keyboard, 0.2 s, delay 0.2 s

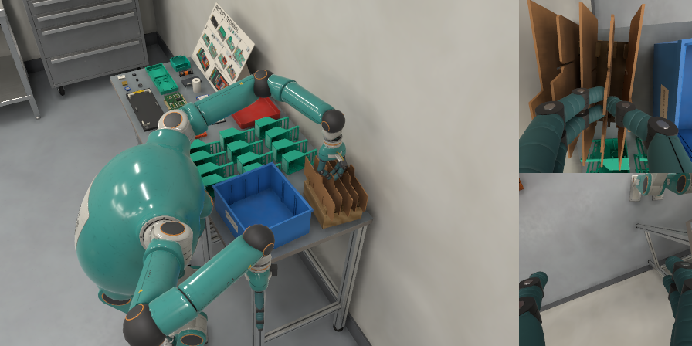R -1 1159 733, -1 100 0, -8 0 100, 126, tips 0 -75 146, 12 74 147, -12 74 147. L 245 1234 1255, 8 100 2, -94 8 -32, 0, tips 0 8 145, 12 -7 146, -12 -7 146. Base. Camera 2201, 0 70 72, 100 0 0

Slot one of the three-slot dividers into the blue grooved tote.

L> r41 thumb 0 0 1
